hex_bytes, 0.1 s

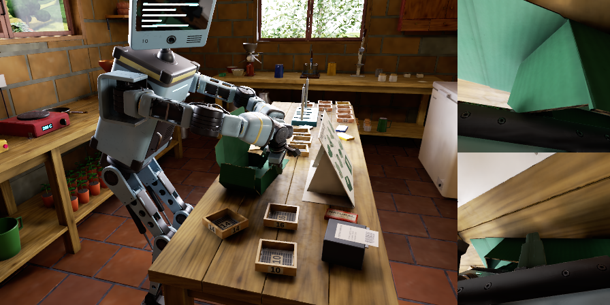R 205 579 1253, 15 94 31, -40 35 -85, 0. L 142 628 1421, -43 88 19, -38 1 -92, 3. Base. Camera 1406, -1 37 93, 100 2 0

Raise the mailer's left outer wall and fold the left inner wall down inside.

8138FE7A084C7F9802FFE800800800800800800F46800800800
